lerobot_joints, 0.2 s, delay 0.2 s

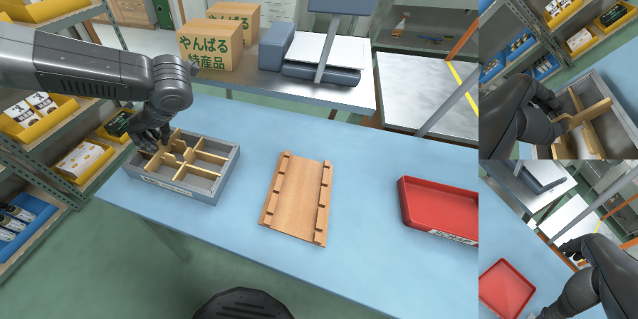R joints 131 83 -72 106 -87 102 -157, 399 -436 303, 0 0 -100, 100 0 0, 96, tips 15 -12 123, 21 106 124, 4 106 125, -13 107 122, -28 104 102. L joints 135 36 -130 111 86 -95 144, 491 277 81, 4 2 -100, -19 -98 -3, 2, tips 15 -38 124, 21 -55 126, 3 -56 125, -13 -49 122, -28 -51 110. Torso joints 175. Base. Camera 161 11 450, 62 11 -78, 14 -99 -3
{"right_j1.pos": 130.8, "right_j2.pos": 83.1, "right_j3.pos": -72.0, "right_j4.pos": 105.7, "right_j5.pos": -87.4, "right_j6.pos": 101.7, "right_j7.pos": -157.3, "right_grip.pos": 100, "right_thumb_x.pos": 15.0, "right_thumb_y.pos": -12.1, "right_thumb_z.pos": 123.1, "right_index_x.pos": 21.1, "right_index_y.pos": 105.7, "right_index_z.pos": 124.2, "right_middle_x.pos": 4.0, "right_middle_y.pos": 106.3, "right_middle_z.pos": 125.3, "right_ring_x.pos": -12.5, "right_ring_y.pos": 106.7, "right_ring_z.pos": 121.6, "right_little_x.pos": -28.1, "right_little_y.pos": 104.4, "right_little_z.pos": 102.2, "left_j1.pos": 135.1, "left_j2.pos": 36.2, "left_j3.pos": -130.4, "left_j4.pos": 110.6, "left_j5.pos": 86.0, "left_j6.pos": -94.6, "left_j7.pos": 144.1, "left_grip.pos": 2, "left_thumb_x.pos": 14.6, "left_thumb_y.pos": -38.1, "left_thumb_z.pos": 124.3, "left_index_x.pos": 21.2, "left_index_y.pos": -54.7, "left_index_z.pos": 125.6, "left_middle_x.pos": 3.5, "left_middle_y.pos": -55.9, "left_middle_z.pos": 124.7, "left_ring_x.pos": -12.6, "left_ring_y.pos": -49.3, "left_ring_z.pos": 121.6, "left_little_x.pos": -27.9, "left_little_y.pos": -50.9, "left_little_z.pos": 109.6, "t1.pos": 175.4, "forward.pos": 0.0, "left.pos": 0.0, "turn_left.pos": 0.0}

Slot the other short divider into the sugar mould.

{"right_j1.pos": 130.9, "right_j2.pos": 83.1, "right_j3.pos": -72.0, "right_j4.pos": 105.7, "right_j5.pos": -87.4, "right_j6.pos": 101.7, "right_j7.pos": -157.3, "right_grip.pos": 100, "right_thumb_x.pos": 14.9, "right_thumb_y.pos": -12.0, "right_thumb_z.pos": 123.1, "right_index_x.pos": 21.1, "right_index_y.pos": 105.6, "right_index_z.pos": 124.3, "right_middle_x.pos": 3.9, "right_middle_y.pos": 106.3, "right_middle_z.pos": 125.3, "right_ring_x.pos": -12.6, "right_ring_y.pos": 106.7, "right_ring_z.pos": 121.6, "right_little_x.pos": -28.2, "right_little_y.pos": 104.3, "right_little_z.pos": 102.2, "left_j1.pos": 133.9, "left_j2.pos": 36.1, "left_j3.pos": -130.7, "left_j4.pos": 111.0, "left_j5.pos": 85.0, "left_j6.pos": -94.0, "left_j7.pos": 145.3, "left_grip.pos": 0, "left_thumb_x.pos": 15.7, "left_thumb_y.pos": -46.9, "left_thumb_z.pos": 121.1, "left_index_x.pos": 20.4, "left_index_y.pos": -49.0, "left_index_z.pos": 123.5, "left_middle_x.pos": 3.7, "left_middle_y.pos": -53.5, "left_middle_z.pos": 123.6, "left_ring_x.pos": -12.6, "left_ring_y.pos": -48.9, "left_ring_z.pos": 121.6, "left_little_x.pos": -27.9, "left_little_y.pos": -50.9, "left_little_z.pos": 109.6, "t1.pos": 175.4, "forward.pos": 0.2, "left.pos": 0.0, "turn_left.pos": 0.0}
